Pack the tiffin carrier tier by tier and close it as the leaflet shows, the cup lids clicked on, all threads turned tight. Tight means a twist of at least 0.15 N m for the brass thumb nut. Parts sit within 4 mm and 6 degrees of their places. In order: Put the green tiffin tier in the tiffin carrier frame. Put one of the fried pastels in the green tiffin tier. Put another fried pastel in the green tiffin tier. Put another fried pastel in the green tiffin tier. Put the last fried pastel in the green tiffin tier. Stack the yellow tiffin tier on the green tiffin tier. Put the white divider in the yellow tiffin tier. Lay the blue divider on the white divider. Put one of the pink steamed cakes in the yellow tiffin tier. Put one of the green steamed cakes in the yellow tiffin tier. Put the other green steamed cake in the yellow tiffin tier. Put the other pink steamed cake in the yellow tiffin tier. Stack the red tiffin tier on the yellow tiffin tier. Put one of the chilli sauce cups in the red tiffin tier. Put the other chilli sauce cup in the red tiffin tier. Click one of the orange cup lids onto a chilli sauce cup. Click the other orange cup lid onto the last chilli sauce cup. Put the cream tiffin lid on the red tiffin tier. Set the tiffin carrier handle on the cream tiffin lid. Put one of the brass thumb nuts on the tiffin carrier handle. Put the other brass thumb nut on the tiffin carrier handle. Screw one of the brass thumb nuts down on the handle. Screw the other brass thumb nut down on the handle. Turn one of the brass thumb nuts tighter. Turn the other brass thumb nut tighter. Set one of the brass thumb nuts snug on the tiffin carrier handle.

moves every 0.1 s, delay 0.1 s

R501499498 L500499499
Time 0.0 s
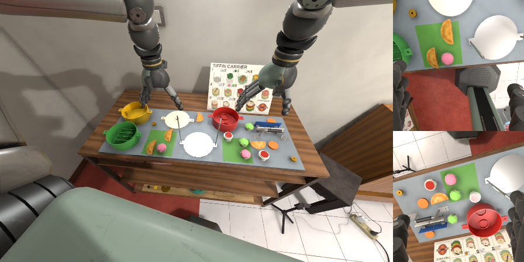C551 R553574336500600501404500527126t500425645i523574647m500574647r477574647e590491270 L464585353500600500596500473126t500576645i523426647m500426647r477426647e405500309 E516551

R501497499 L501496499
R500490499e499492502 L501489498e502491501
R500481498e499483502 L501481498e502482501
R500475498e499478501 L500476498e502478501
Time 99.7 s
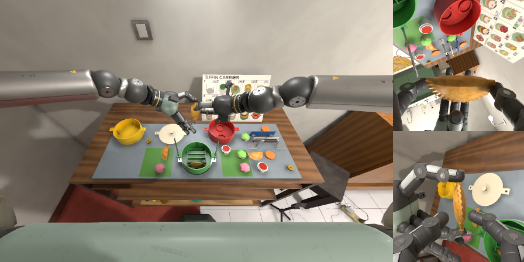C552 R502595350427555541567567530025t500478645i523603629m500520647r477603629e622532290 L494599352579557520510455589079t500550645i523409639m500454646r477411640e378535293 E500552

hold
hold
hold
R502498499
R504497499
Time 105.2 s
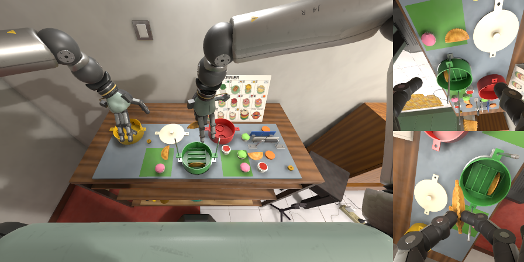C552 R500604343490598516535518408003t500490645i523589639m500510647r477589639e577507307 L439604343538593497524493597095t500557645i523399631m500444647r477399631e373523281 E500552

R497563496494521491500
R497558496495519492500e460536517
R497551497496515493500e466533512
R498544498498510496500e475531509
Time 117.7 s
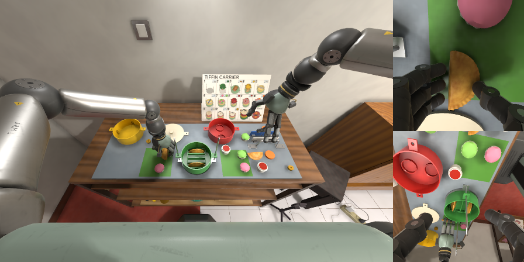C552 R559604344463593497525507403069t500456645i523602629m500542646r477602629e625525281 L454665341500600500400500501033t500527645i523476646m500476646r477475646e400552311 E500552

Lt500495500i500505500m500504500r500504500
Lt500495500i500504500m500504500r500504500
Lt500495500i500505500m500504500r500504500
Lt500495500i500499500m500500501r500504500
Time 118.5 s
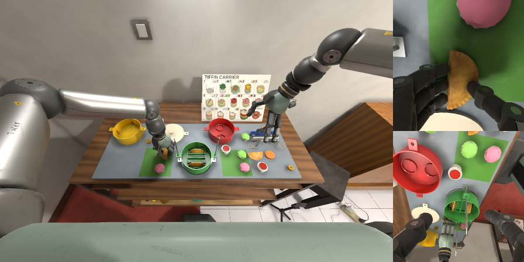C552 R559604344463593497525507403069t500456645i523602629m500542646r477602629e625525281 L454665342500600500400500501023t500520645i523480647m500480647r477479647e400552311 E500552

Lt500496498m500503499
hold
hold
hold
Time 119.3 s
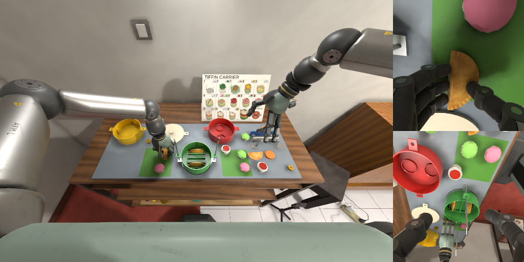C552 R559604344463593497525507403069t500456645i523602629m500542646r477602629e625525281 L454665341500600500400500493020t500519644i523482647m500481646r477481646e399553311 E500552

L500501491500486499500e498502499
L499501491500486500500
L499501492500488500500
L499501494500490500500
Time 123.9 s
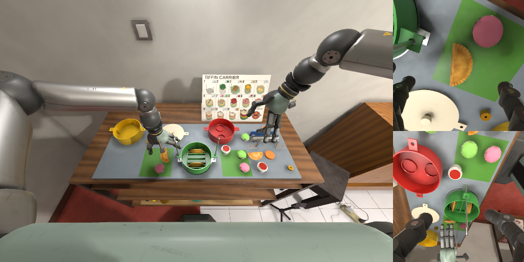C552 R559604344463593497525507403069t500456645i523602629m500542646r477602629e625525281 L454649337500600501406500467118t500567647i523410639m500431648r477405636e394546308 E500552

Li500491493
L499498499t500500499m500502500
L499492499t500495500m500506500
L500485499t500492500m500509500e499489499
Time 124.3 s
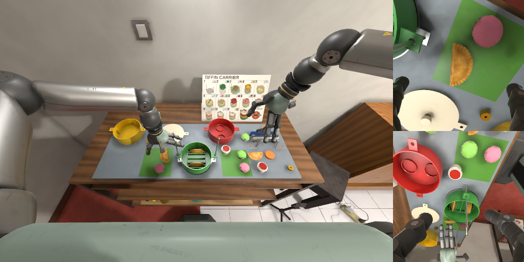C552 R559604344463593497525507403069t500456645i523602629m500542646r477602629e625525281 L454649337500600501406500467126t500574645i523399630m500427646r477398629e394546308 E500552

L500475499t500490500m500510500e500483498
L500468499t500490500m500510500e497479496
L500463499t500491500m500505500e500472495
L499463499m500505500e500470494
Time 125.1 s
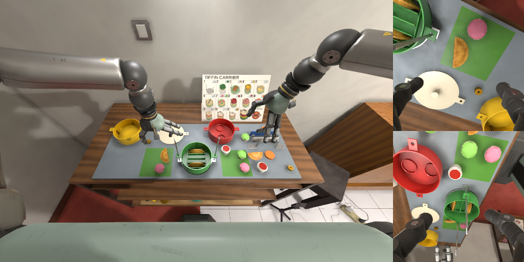C552 R559604344463593497525507403069t500456645i523602629m500542646r477602629e626525281 L454623337500600501406501467092t500559647i523398630m500450648r477398630e393526303 E500552

L500470522499522500500t500499498i500498498m500490499r500499499e511488502
L500488531500531501500t500500499m500494499e517495508
L501498532500536501500e520497510
L501500526500537500500e519496508
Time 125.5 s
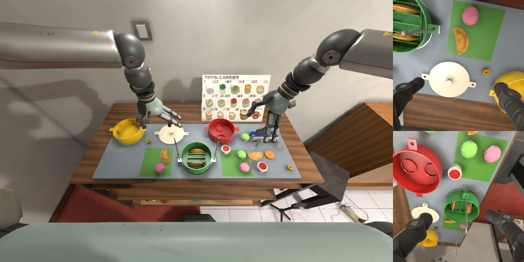C552 R559604344463593497525507403069t500456645i523602629m500542646r477602629e626525282 L455611346500600500400500497092t500557645i523397629m500447647r477398629e398519303 E500552

L501500514500537500500e512495504
L500499500501536500500m500499500e506494501
L500499486501537500500
L500500475501537500500
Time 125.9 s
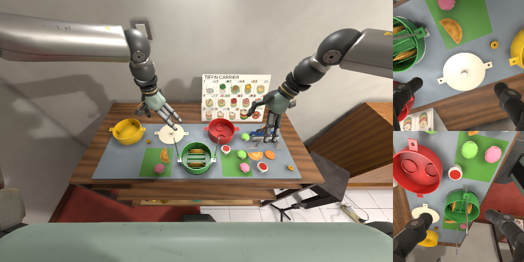C552 R559604343463593497525507403069t500456645i523602629m500542646r477602629e625525281 L455611352500600500413500550095t500557645i523397629m500445647r477398629e402516304 E500552

L500507468500536500500
L500517466500534501500
L500536474500525500500e498512504
L500553486500513500500
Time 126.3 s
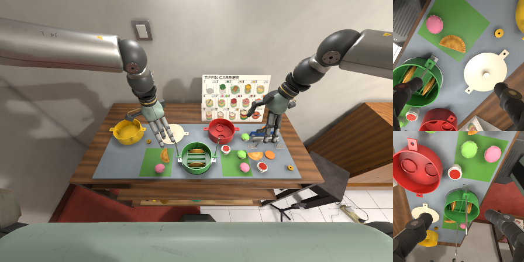C552 R559604344463593497525507403069t500456645i523602629m500542646r477602629e626525282 L456615341500600501452499588095t500557645i523397629m500444647r477398629e398515302 E500552

L499562494499505500500
L499561498
L499556498
L499547498501500500500e501538510
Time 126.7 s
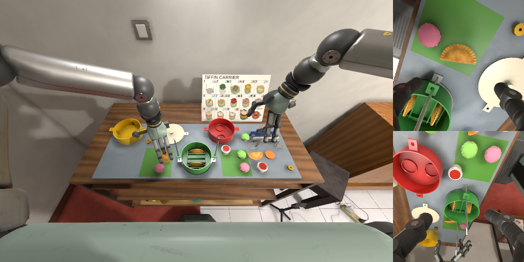C552 R559604344463593497525507403069t500456645i523602629m500542646r477602629e625525281 L456640337500600500463500593095t500557645i523397629m500444647r477398629e400528308 E500552

L500533498e501532507
L499519498e499522503
L499508499
hold
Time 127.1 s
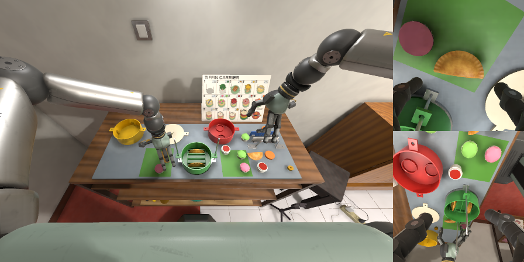C552 R559604344463593497525507403069t500456645i523602629m500542646r477602629e626525281 L456656337499600501463499593095t500558645i523397629m500444647r477398629e401541311 E500552

hold
hold
L500503499
L500509499
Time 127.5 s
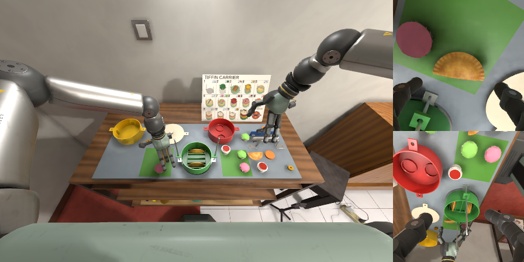C552 R559604344463593497525507403069t500456645i523602629m500542646r477602629e625525281 L456657337500600501463499593095t500558645i523397629m500444647r477398629e400542311 E500552

L500516499
L500519498e501520502
L499516499e499519501
L499511499e499516500
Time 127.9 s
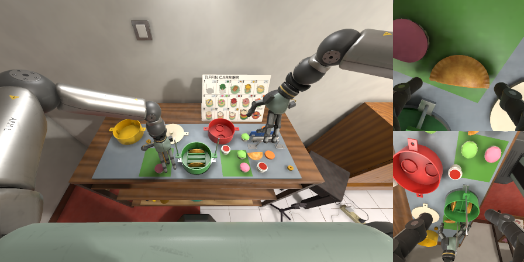C552 R559605344463593497525507403069t500456645i523602629m500542646r477602629e625525281 L456664337500600501463499593095t500558645i523397629m500444647r477398629e401548312 E500552

L499509499e501510501
L499507498e502507501
L500502499
hold
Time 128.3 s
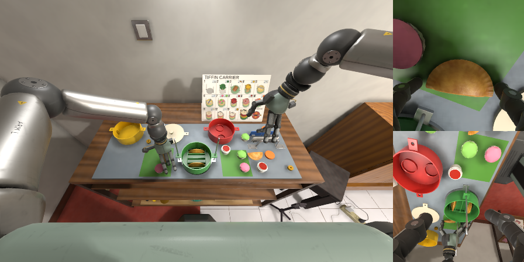C552 R559605344463593497525507403069t500456645i523602629m500542646r477602629e626525281 L456668337499600501463499593095t500558645i523397629m500444647r477398629e401552312 E500552

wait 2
Lt500498500m500502500
L499500499t500495500m500505500
Lt500495500
Lm500505500
Lm500505500
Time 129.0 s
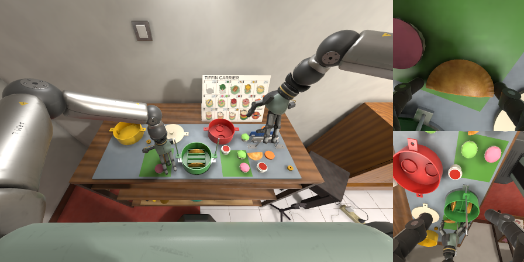C552 R559605344463593497525507403069t500456645i523602629m500542646r477602629e625525281 L456668337500600501463499593090t500554645i523397629m500447646r477398629e401553312 E500552

Lt500498500m500505500
Lt500497500m500506500
hold
Lt500499500i500501501
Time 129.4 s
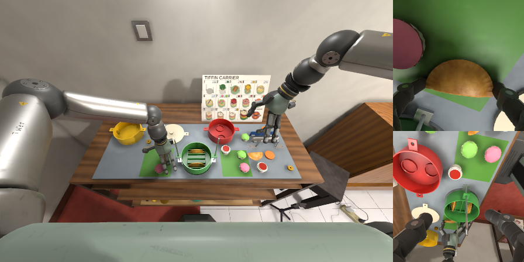C552 R559605344463593497525507403069t500456645i523602629m500542646r477602629e625525281 L456668337500600501463499593084t500552645i523397629m500451646r477398629e401553312 E500552

Lt500497500i500505505m500507500r500505504
Li500506505r500506505
Lt500495500i500506505m500507500r500506505
Lt500495500i500505504m500507500r500506505
Lt500495500i500506504r500506505
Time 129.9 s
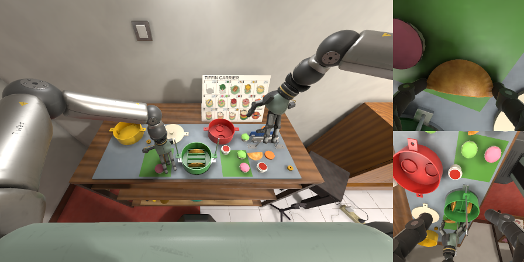C552 R559605344463593497525507403069t500456645i523602629m500542646r477602629e625525281 L456668337500600501463499593082t500552645i523403634m500452646r477403634e401553312 E500552

Lm500508500r500506504
Li500504503r500503502
Li500504502
Lr500502501
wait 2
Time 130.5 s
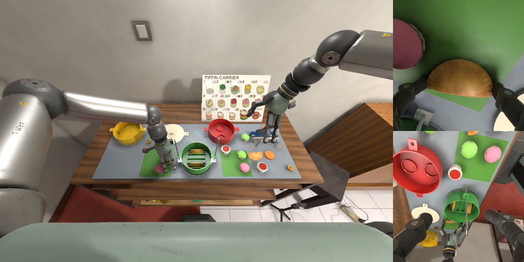C552 R559605344463593497525507403069t500456645i523602629m500542646r477602629e625525281 L456668337500600501463499593081t500551645i523412639m500453646r477410639e401553312 E500552

Rt500504500m500496500 L500493499
Rt500507500m500493500 L500485499
Rt500510500m500490500 L499472499
Rt500512500m500489500 L499461499
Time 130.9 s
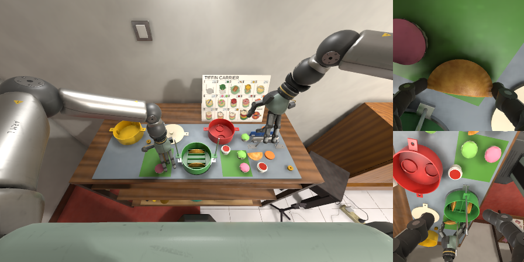C552 R559605344463593497525507403061t500460645i523602629m500538646r477602629e625525281 L456664336500600501463499593081t500551645i523412639m500453646r477412640e400551311 E500552

Rt500512500m500488500 L500448500
Rt500512500m500488500 L500440499e494464492
Rt500504499m500495499 L500437499e494462490
Rt500516495i500497503m500477492r500496503 L499436499e494464488
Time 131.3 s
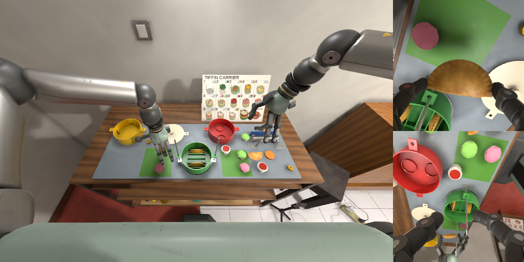C552 R559604344463593497525507403035t500472645i523602629m500525647r477602629e626525281 L456640337500600501463499593081t500551645i523412639m500453646r477411640e397538308 E500552

Rt500502500i500501500m500498500r500501500 L499437499e498458486
Rt500502500m500501501r500501499 L500437500e503453484
R496497499502497501500t500511497i500497502m500487496r500499501 L501436500499498499500e505451480
R492495498505494502500t500499501i500499500m500502502r500501499 L503439500499494497500e502462480
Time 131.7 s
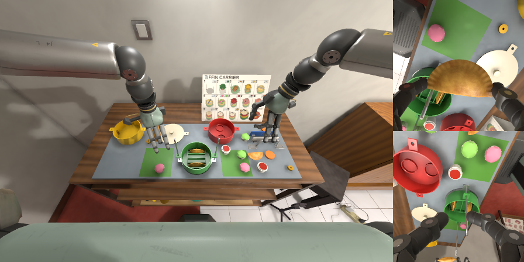C552 R559604344462593497525507404024t500478644i523602630m500519645r477602630e626525281 L456613337500600501463499593081t500551645i523412639m500453646r477411640e395520301 E500552

R484492498510489503500t500502500m500497500r500501500 L507453503499483492500e494483486
R477489499515484504500t500495502i500502498m500510503 L512469505498473487500e487502492
R470486499520479505500i500505496r500501499 L514484506497468485500e483513495
R466485499523476505500 L514495506496467485500e482519497
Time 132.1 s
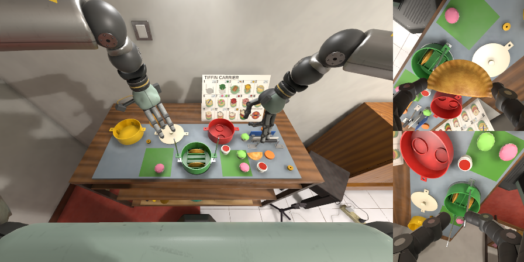C552 R551601344458590505543525413019t500480644i523597634m500517646r477602629e627525280 L460594339514599501438508578081t500551645i523412639m500453646r477411640e392510294 E500552

R465483499524475505500 L515498506496467484500
R465483499525476504500 L515500506495468484500
R465484498526476503500i500502498e501498498 L515500506493468484500
R466484498527477502500 L515500505491469483500
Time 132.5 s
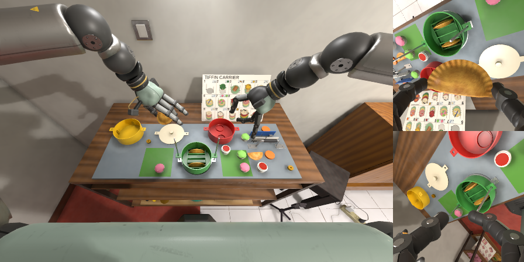C552 R536594344448583520567554449025t500478645i523601630m500520646r477602629e629526277 L468594342535594506413530538081t500552645i523412639m500453646r477411640e384519292 E500552

R466483499528478501500 L516501505489469483500
R466484499528479500500i500502498 L516501506488470483500
R467485499527481500500 L516500506487471482500
R470488499525483499500i500503497 L516501505485473481500
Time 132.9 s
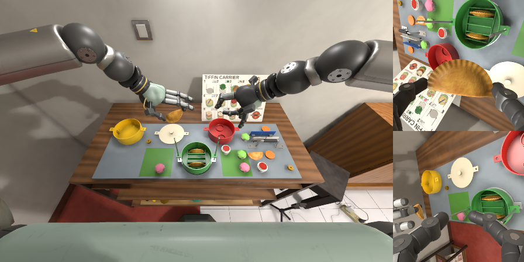C552 R521587345439572533576565499025t500478645i523601631m500520646r477603629e628525278 L475594345554584511417555490081t500551645i523412639m500453646r477411640e378530291 E500552

R473494502519487499500 L516502505484474481500
R476503504512492500500e487498517 L516502506483475481500
R482507506506496500500e488498516 L516504506481476480500
R488508505 L516505506480477479500
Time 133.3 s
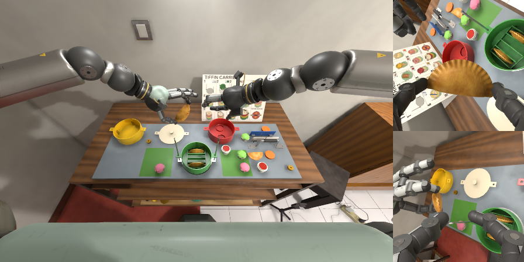C552 R510586346433564539574561528025t500478645i523601631m500520646r477603629e625525283 L483595349570569516447566447081t500551645i523412639m500453646r477411640e373541289 E500552

R494505502 L516505505479478480500
L516505504479480480500
L515506503480482481500e499521500
L513505503483485484500
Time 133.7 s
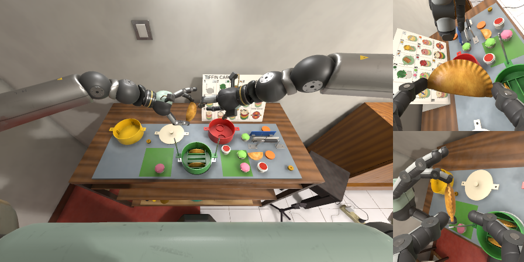C552 R507588347433563539574561529025t500478645i523601631m500520646r477603629e622525286 L490597351583552521487554417081t500552645i523412639m500453646r477411640e371552287 E500552

L509503502488490488500
L505502501493494492500
L502501500
L501500499499499499500
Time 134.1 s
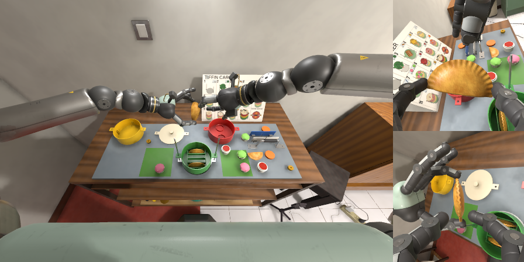C552 R508588347433563539574561529025t500478645i523601631m500520646r477603629e622525286 L493598353587542525507540409081t500552645i523412639m500453646r477411640e371558287 E500552

hold
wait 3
R501499499
L501499499
hold
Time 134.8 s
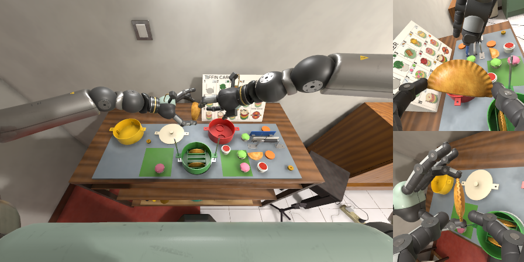C552 R508588347433563539574561529025t500478645i523601631m500520646r477603629e622525286 L493599353587542525507540409081t500552645i523412639m500453646r477411640e371558287 E500552

hold
hold
R497503500501500500500
R493507501502500499500
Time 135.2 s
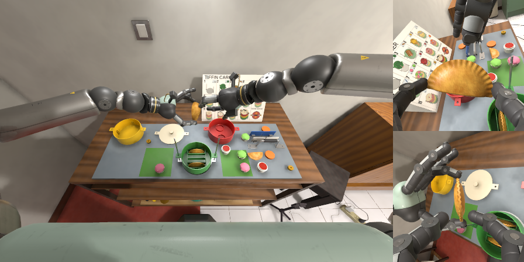C552 R508588348433563539574561529025t500478645i523601631m500520646r477603629e622525286 L494599353587542525507540409081t500552645i523412639m500453646r477411640e371558287 E500552

R490509502
R489509504
R491508504
R493506502501499500500
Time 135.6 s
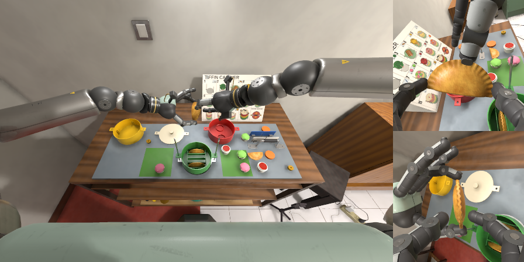C552 R504592349434563540575560530025t500478645i523601631m500520646r477603629e619526290 L494599353587542525507540409081t500552645i523412639m500453646r477411640e371558287 E500552

R496503500
R499501499500500500500
hold
hold
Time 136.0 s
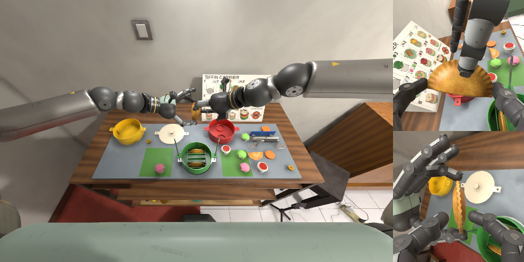C552 R502593350434563540575559530025t500478645i523601631m500520646r477603629e617526293 L494599353587542525507540409081t500552645i523412639m500453646r477411640e371558287 E500552

Rt500501500i500502498m500499500
Rt500504500m500496500
hold
Rt500504500m500496500
Rt500504500m500496500
Rt500504500m500496500
Rt500504500m500496500
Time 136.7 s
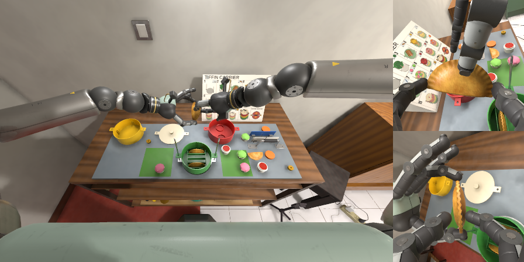C552 R502593350434563540575559530016t500482645i523600632m500516646r477603629e617526293 L494599353587542525507540409081t500552645i523412639m500453646r477411640e371558287 E500552

Rt500504500m500496500
Rt500504500m500496500
Rt500504500m500496500
Rt500504500m500496500
